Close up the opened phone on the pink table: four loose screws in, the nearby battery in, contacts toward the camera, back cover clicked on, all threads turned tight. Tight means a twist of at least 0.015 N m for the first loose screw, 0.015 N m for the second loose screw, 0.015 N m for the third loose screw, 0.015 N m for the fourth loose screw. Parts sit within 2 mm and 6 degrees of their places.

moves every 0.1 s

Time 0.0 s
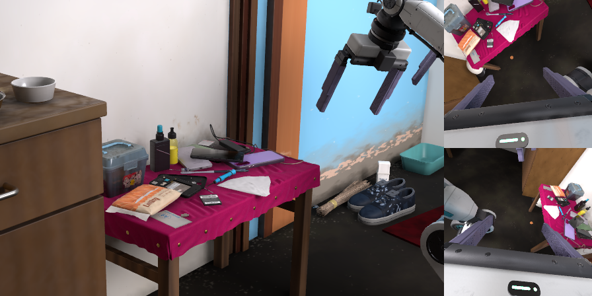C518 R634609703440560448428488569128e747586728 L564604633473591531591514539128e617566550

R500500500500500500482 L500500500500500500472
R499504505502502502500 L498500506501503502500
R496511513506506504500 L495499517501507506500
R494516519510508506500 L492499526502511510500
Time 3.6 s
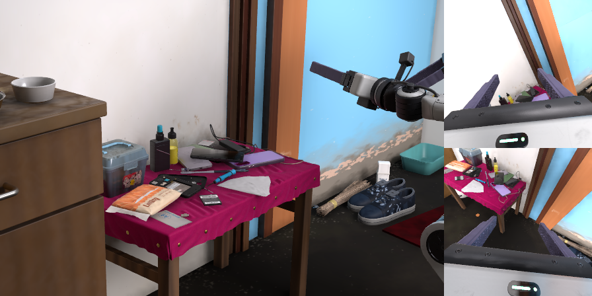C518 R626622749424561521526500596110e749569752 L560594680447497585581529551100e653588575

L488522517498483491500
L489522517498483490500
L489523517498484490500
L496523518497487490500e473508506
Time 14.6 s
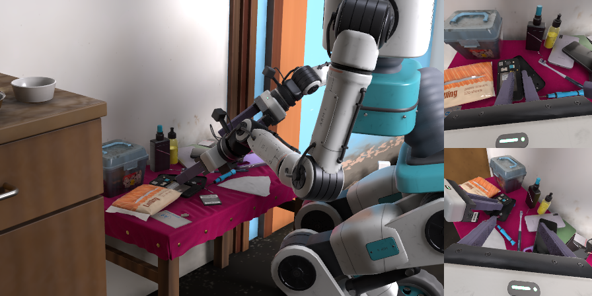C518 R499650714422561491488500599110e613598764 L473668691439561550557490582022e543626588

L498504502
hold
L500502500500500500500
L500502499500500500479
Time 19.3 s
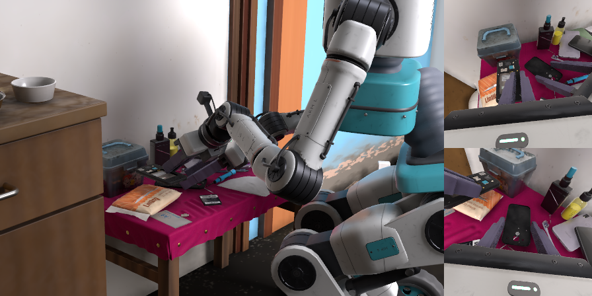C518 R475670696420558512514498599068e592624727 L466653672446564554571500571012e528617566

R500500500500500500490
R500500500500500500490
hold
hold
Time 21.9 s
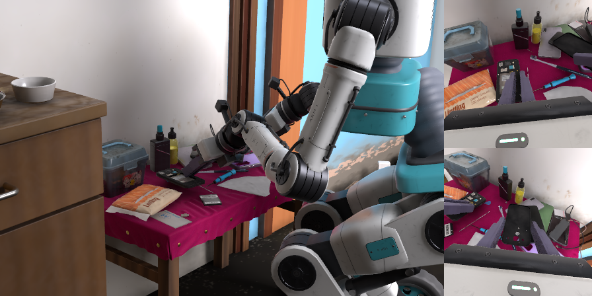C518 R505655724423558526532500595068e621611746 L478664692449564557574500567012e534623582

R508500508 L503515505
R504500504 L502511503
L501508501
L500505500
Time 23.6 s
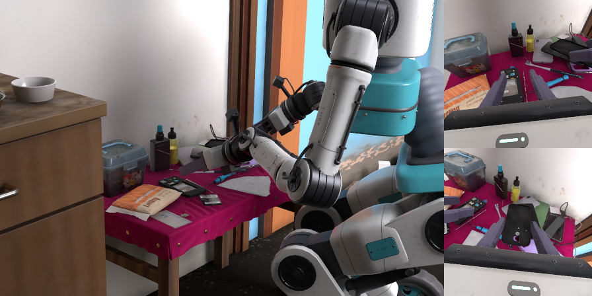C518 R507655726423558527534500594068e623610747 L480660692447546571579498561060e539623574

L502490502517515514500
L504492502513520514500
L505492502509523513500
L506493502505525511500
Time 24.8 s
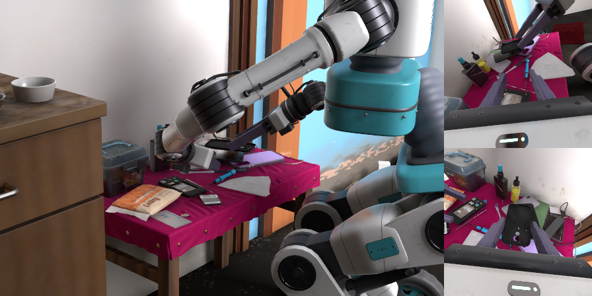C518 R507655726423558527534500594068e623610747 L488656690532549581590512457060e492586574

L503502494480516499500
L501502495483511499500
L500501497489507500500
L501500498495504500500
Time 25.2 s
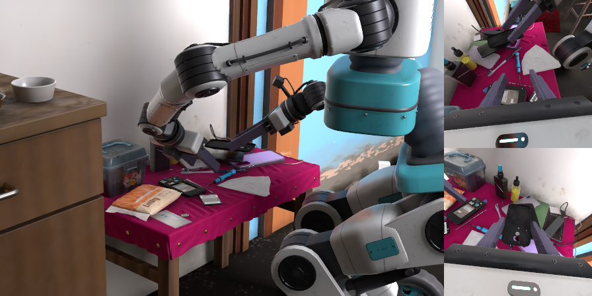C518 R507655726423558527534500594068e623610747 L488657688543564563582501443060e485574587

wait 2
L500500501
L500500501500500500460
L501502502500500500460
L502504503500500500460
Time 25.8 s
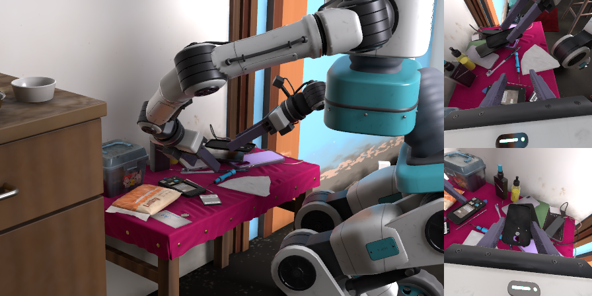C518 R507655726423558527534500594068e623610747 L488657688544564563582500443060e485573588

L503506505
L504508506500500500473
L505510507
L505511507
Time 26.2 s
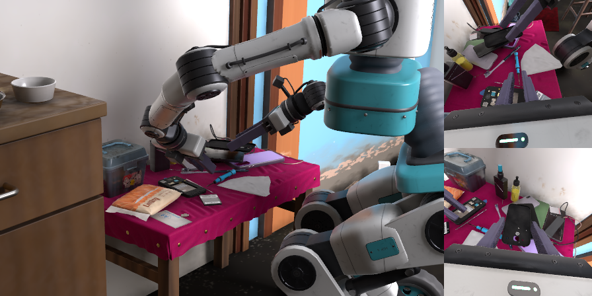C518 R507655726423558527534500594068e623610747 L490661691544564563582500443020e486576591

L505511508
L504511507
L505510507
L504511506
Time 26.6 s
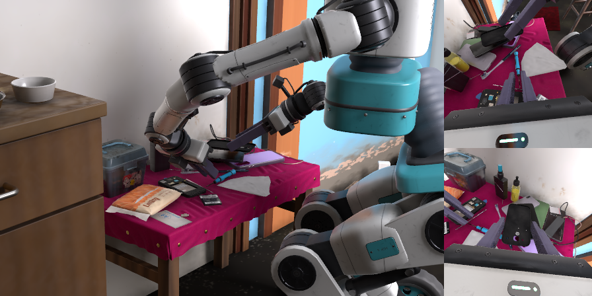C518 R507655726423558527534500594068e623610747 L492665694544564563582500443016e487580595

L504511506
L503509505
L503507503
L502505502
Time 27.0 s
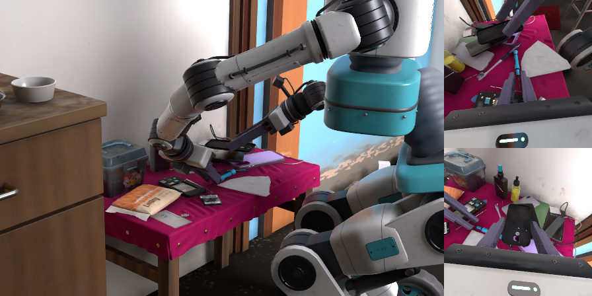C518 R507655726423558527534500594068e623610747 L494669696544564563582500443016e489583598

hold
hold
L500500500500500500484
hold
hold
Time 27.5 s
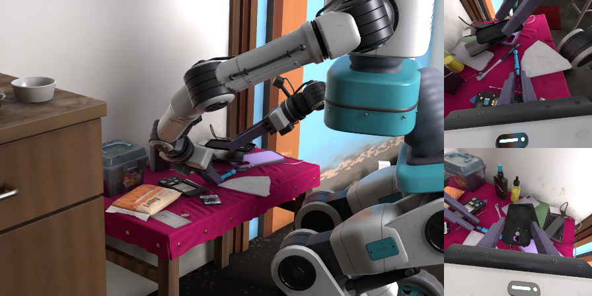C518 R507655726423558527534500594068e623610747 L494670696544564563582500443007e489583598

hold
hold
L499500500
hold
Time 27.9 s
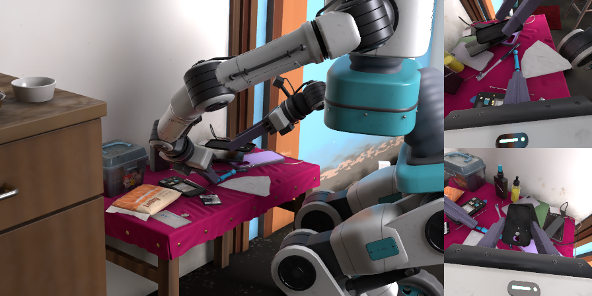C518 R507655726423558527534500594068e623610747 L494670696544564563582500443000e489583598

hold
hold
hold
hold
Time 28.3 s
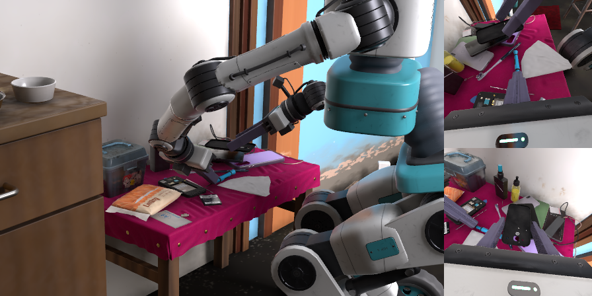C518 R507655726423558527534500594068e623610747 L494670696544564563582500443000e489583598

L500498500
L500495499
L499492498
L499490498
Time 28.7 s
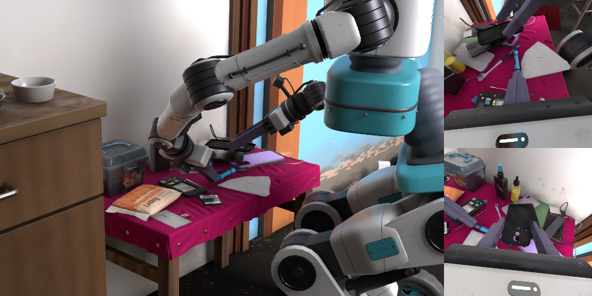C518 R507655726423558527534500594068e623610747 L494668696544564563582500443000e489582597

L499491499
L500493499
hold
hold
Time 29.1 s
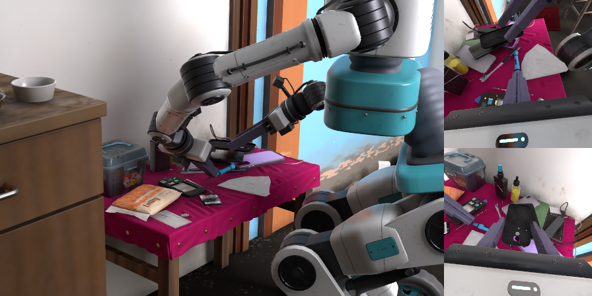C518 R507655726423558527534500594068e623610747 L493665696544564563582500443001e488580595

hold
L497498497
L494495493
L490492486
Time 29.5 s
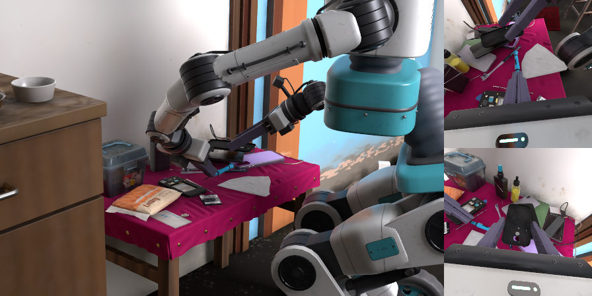C518 R507655726423558527534500594068e623610747 L492664694544564563582500443001e487579594

L488490482
Re495496507 L491493488
Re488492516
Re485491520 L501500500
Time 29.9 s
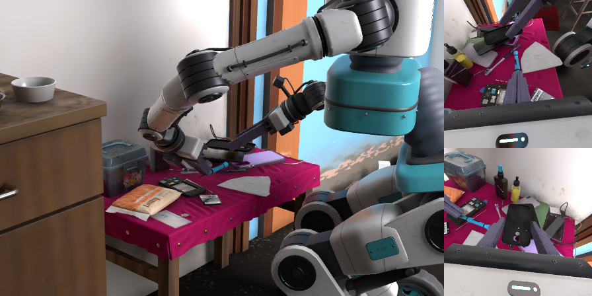C518 R507655726423558527534500594068e620608750 L489661689544564563582500443001e486577590

Re484490519
R500500500e487493513 L496495494
R500501499e493498504 L489488484502499499500
R499502494500501500500e496506495 L486482480504497497500
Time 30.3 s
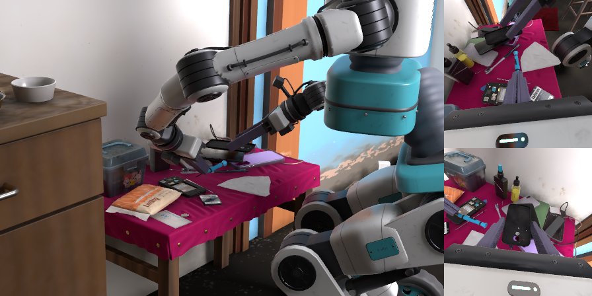C518 R507655726423558527534500594068e615606756 L487659686544563564582500443001e486576586

R496502489500503500500 L489478483507496496500
R495504484500505500500 L493477487509496495500
R494506479500506500500 L496476490511495493500e506503476
R493507475500507501500 L498476493511495493500
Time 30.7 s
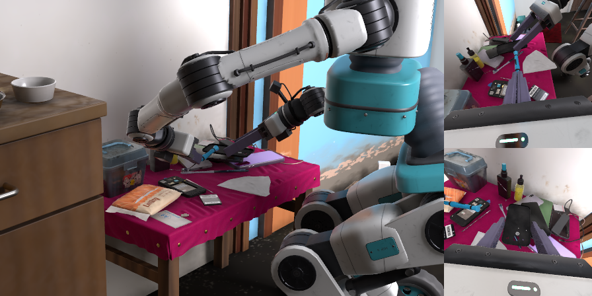C518 R505657719425558533540500592068e612614746 L483649680543551574586501449001e488576575

R492507473500508500500 L498478494510495494500
R492507473500508500500 L498484495508496495500
R492508474500507500500 L499489496506497496500
R493509476500505500500e479512477 L500493498
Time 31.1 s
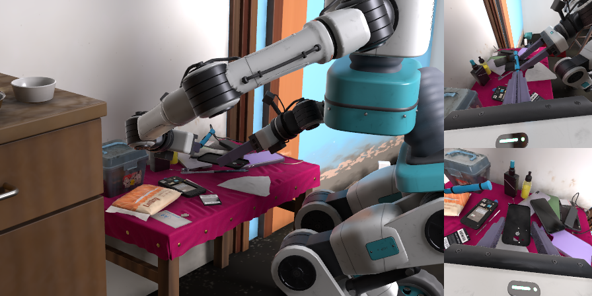C518 R501660708430558541551500586068e605623729 L482641677542539582589500455001e490578568

R493510478500504500500e475507487
R494512482e477503493
R495512486e483501495
R496512490
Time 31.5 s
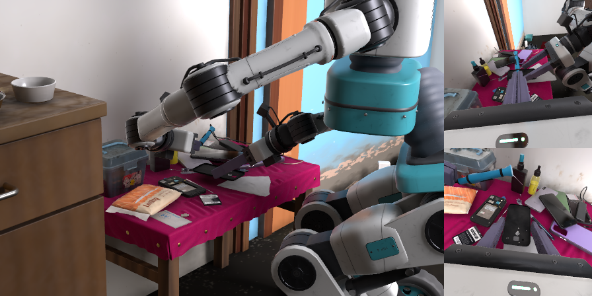C518 R498665700431557544554499584068e596625725 L482640677542538583589500455001e490578567

R497511493
R498509496
R499507498
R500505499
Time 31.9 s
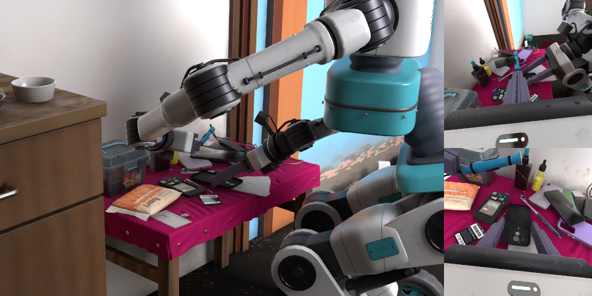C518 R497669698431558544554500584068e594625723 L482641677542538583589500455001e490578567

R500503499
R500502500500501500515
hold
hold
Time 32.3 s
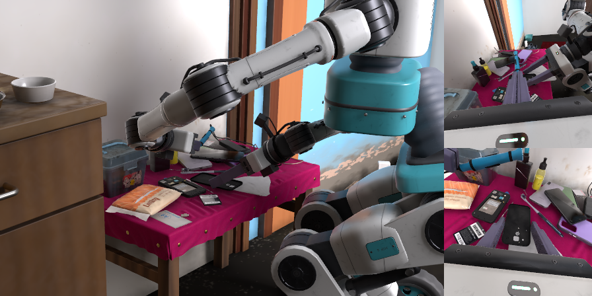C518 R497670697431557544554500584068e594626723 L482641677542538583589500455001e490578567

hold
hold
hold
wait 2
R502495499e498499503
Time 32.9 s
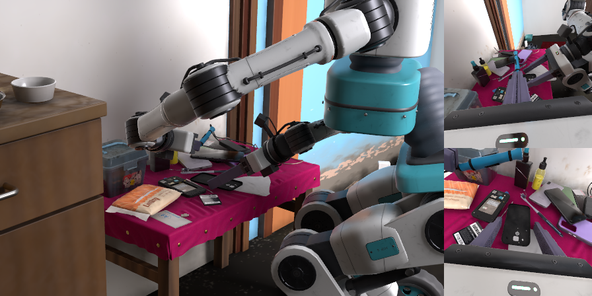C518 R497670698431558545554500584083e594626723 L482641677542538583589500455001e490578567

R504490498500499500468e497498506
R505483496499497501500e500498510
R506478495499494502500e501495517
R505478497498488504500e506489532
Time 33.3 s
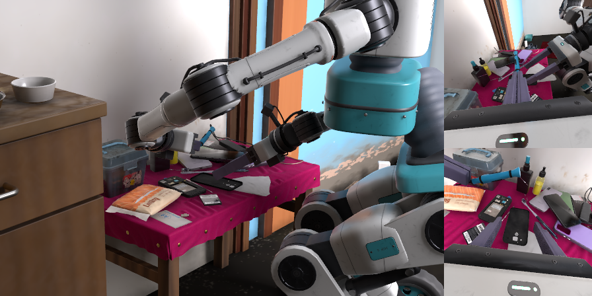C518 R500662696427557538548502588072e594624728 L482640677542538583589500455001e490578567

R503480498496481506500
R502482498496475508500
R503482498497471508500
R504482499500470507500
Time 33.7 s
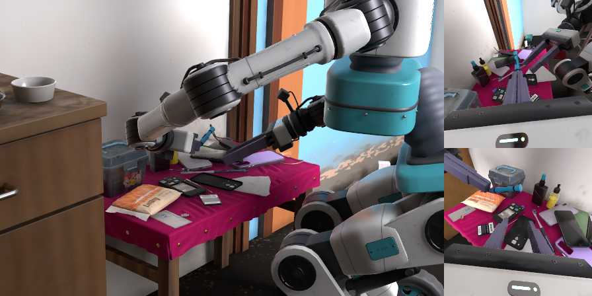C518 R501654695413549504510510599051e601612751 L482641677542538583589500455001e490578567

R505482500503469506500
R506481500504469505500
R507481501504469504500
R503481502504469504500
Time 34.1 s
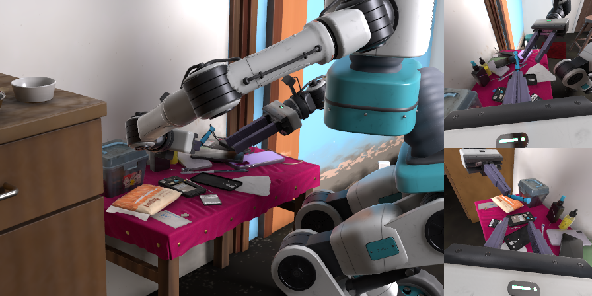C518 R504646695417544467464503593051e604591770 L482641677542538583589500455001e490578567

R497482503503469505500
R489483503500469506500
R483485504498469505500
R481487505496471504500
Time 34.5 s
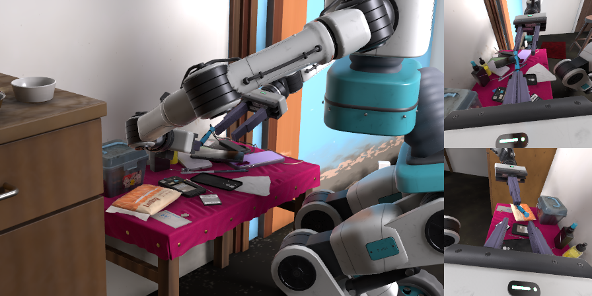C518 R498639698437538432426498567051e602581776 L482641677542538583589500455001e490578567

R482487505494473503500
R487489503494480502500
R491492502495487502500
R496496500497493501500
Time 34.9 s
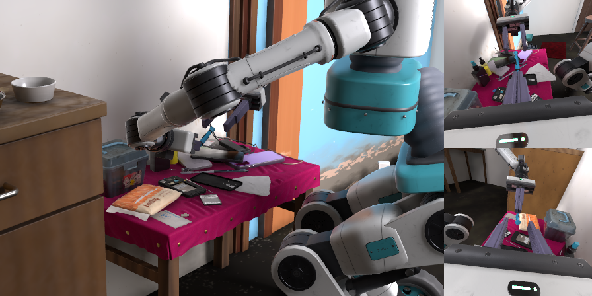C518 R493634699456529415411500546051e592588773 L482641677542538583589500455001e490578567

hold
hold
hold
hold
hold
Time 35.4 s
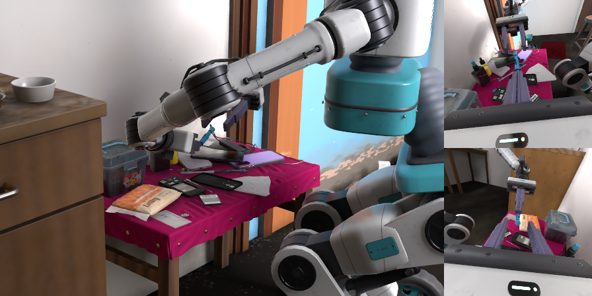C518 R493634699457529415411500545051e591588772 L482641677542538583589500455001e490578567

R499501497500500500477
R496503493
R493505487
R491506482
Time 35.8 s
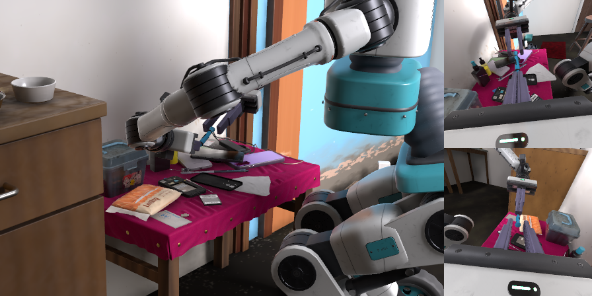C518 R491636695457529414411500545028e589590771 L482641677542538583589500455001e490578567

R490507480
R490508480
R490508481
R491506483501501500500
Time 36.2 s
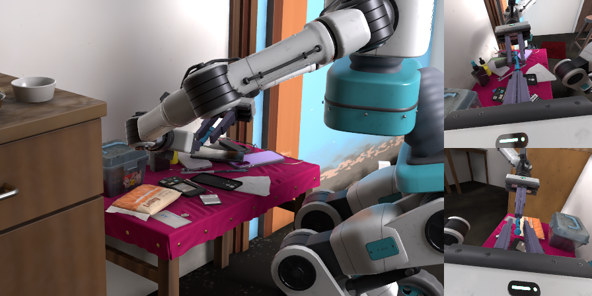C518 R486639686457529414411500545028e583594767 L482641677542538583589500455001e490578567

R493505486
R494504488
R496503492
R498502495
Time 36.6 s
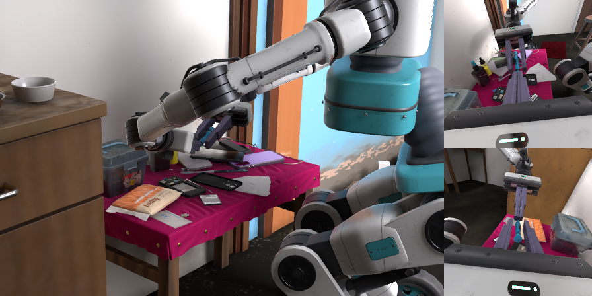C518 R484641681457530415411500545028e580596765 L482641677542538583589500455001e490578567

R499501498
hold
hold
R500500500500500500472
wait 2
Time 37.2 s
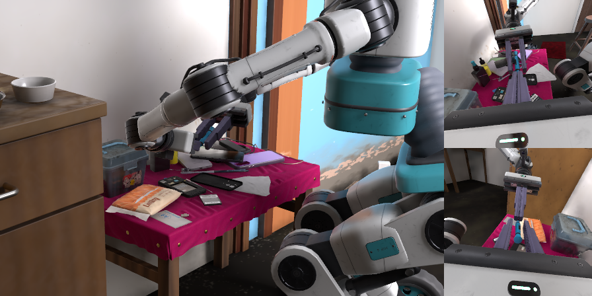C518 R484641681457530415411500545024e579596765 L482641677542538583589500455001e490578567

hold
hold
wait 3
L500500500501500500529
hold
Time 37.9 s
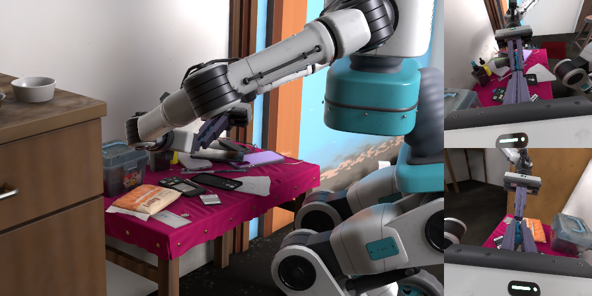C518 R484641681457530415411500545013e579596765 L482641677542538583589500455001e490578567

hold
hold
hold
hold
L499498499
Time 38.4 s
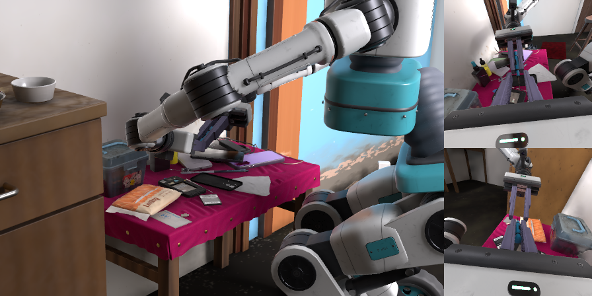C518 R484641681457530415411500545013e579596765 L482641677542537583589500455030e491578567

L499494498
L498490497499500500500
L495488495499499500500
R500500501499502499500 L490494493498498501500
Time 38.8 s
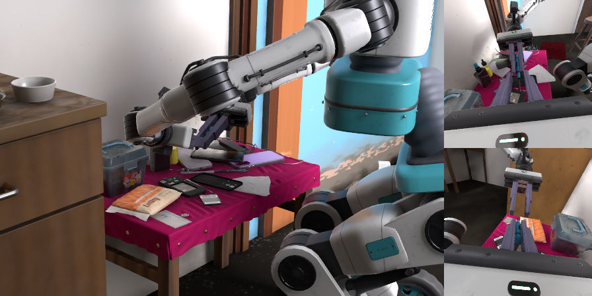C518 R484641681457530415411500545013e579596765 L481637676541538583590500456030e490576565

R501500503498507499500 L485506491495497502500
R502500506497515499500 L481518489493496503500
R503499510495523497500 L477526488493495503500
R504500514495529495500 L476530488492494503500
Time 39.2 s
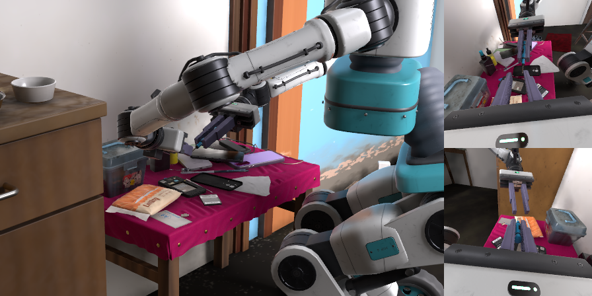C518 R485641684440528425423505563013e589597766 L473643671535547581592500461030e490575565

R506502516496532492500 L477530489492495503500
R508501517498532488500e507483512 L480524490493496503500
R510503519501530484500 L486517493495496503500
R514509521506526479500 L491510496497497502500
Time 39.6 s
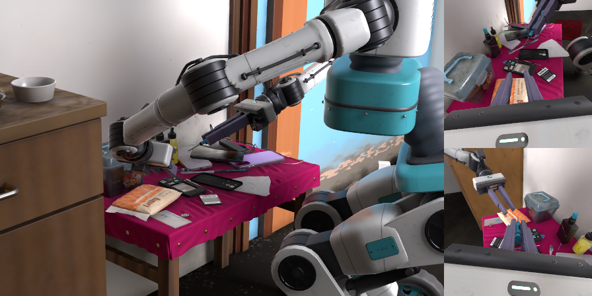C518 R488642691418539458462517591013e593591771 L464654667527556578594500467030e489576568

R516511521509521475500 L497505498
R518513518512516471500
R518515514513510468500
R516516511512505466500e452492491
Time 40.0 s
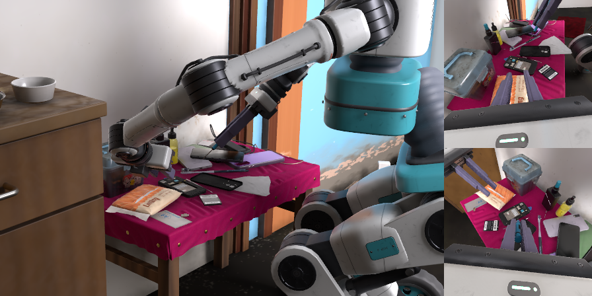C518 R496647699435575487493511599013e578585771 L464655667526557578595500468030e490576568

R513516508510501465500
R510514504508499466500
R507512502506499467500
R506509500504499472500
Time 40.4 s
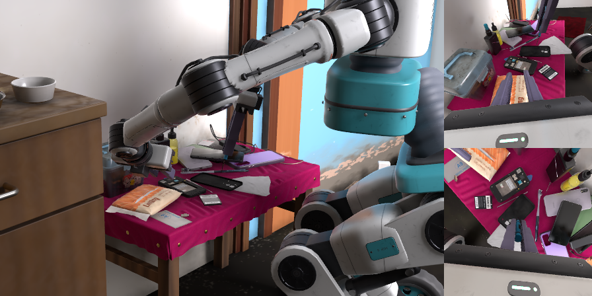C518 R502654701480598498495501600013e558582764 L464655667526557578595500468030e489576568

R505506499502499480500
R503503500501499489500
hold
R499500500
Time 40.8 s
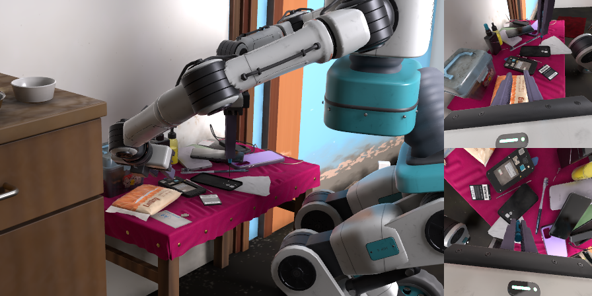C518 R504656701500600500494500600013e551582759 L464655667526557578595500468030e489576568

hold
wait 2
R500501500
R500502500
R500503500
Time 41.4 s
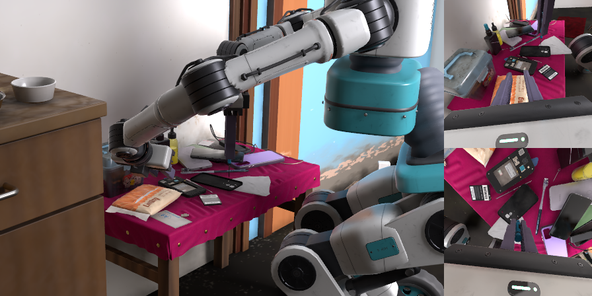C518 R503656701500600500494500600013e551582759 L464655667526557578595500468030e489576568

R500504499
R500503499
R500502500
hold
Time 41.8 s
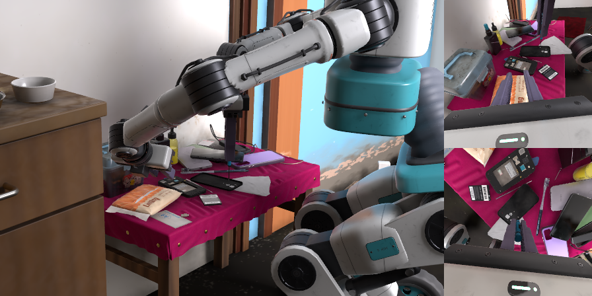C518 R503657701500600500494500600013e551582759 L464655667526557578595500468030e489576568

hold
hold
R499497500
R498494500
R494490499500502500500
